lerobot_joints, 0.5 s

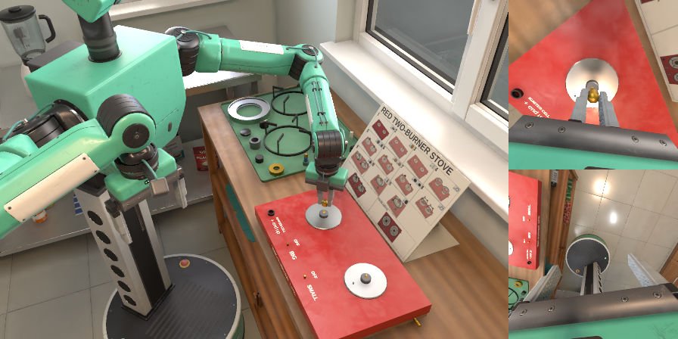R joints 117 65 -88 123 -65 106 -101, 421 -301 482, -1 0 -100, -30 -95 0, 110. L joints 69 44 -86 103 72 -83 155, 562 210 131, 1 0 -100, 100 10 1, 18. Torso joints 757. Base. Camera 876 -676 1055, -40 65 -65, 87 49 -6
{"right_j1.pos": 117.4, "right_j2.pos": 65.2, "right_j3.pos": -87.7, "right_j4.pos": 123.3, "right_j5.pos": -64.5, "right_j6.pos": 105.7, "right_j7.pos": -100.5, "right_grip.pos": 100, "left_j1.pos": 69.1, "left_j2.pos": 44.3, "left_j3.pos": -85.7, "left_j4.pos": 102.9, "left_j5.pos": 72.3, "left_j6.pos": -83.0, "left_j7.pos": 154.7, "left_grip.pos": 16, "t1.pos": 756.5, "forward.pos": 0.0, "left.pos": 0.0, "turn_left.pos": 0.0}

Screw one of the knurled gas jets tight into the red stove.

{"right_j1.pos": 117.4, "right_j2.pos": 65.2, "right_j3.pos": -87.7, "right_j4.pos": 123.3, "right_j5.pos": -64.5, "right_j6.pos": 105.7, "right_j7.pos": -100.5, "right_grip.pos": 100, "left_j1.pos": 68.6, "left_j2.pos": 43.7, "left_j3.pos": -85.9, "left_j4.pos": 102.3, "left_j5.pos": 72.1, "left_j6.pos": -82.9, "left_j7.pos": 154.7, "left_grip.pos": 0, "t1.pos": 756.5, "forward.pos": 0.0, "left.pos": 0.0, "turn_left.pos": 0.0}
